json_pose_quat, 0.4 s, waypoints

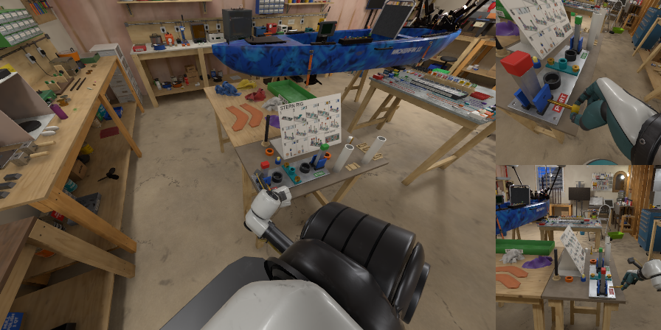R 276 -408 923, 45 -16 -88, -34 -94 0, 7, tips 15 31 124, 15 61 126, 7 45 62, -10 43 56, -22 41 51. Base. Head -41 47. Camera 49 -57 1546, 51 -45 -73, -66 -75 0
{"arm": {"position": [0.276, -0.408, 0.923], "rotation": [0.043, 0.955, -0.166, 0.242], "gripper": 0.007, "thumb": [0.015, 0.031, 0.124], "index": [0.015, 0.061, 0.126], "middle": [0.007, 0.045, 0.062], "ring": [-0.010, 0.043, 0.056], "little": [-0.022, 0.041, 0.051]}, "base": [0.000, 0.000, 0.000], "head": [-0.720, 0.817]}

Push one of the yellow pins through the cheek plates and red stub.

{"arm": {"position": [0.283, -0.412, 0.925], "rotation": [0.045, 0.953, -0.178, 0.242], "gripper": 0.000, "thumb": [0.016, 0.042, 0.121], "index": [0.017, 0.050, 0.122], "middle": [0.007, 0.044, 0.063], "ring": [-0.010, 0.043, 0.055], "little": [-0.021, 0.041, 0.051]}, "head": [-0.717, 0.818]}
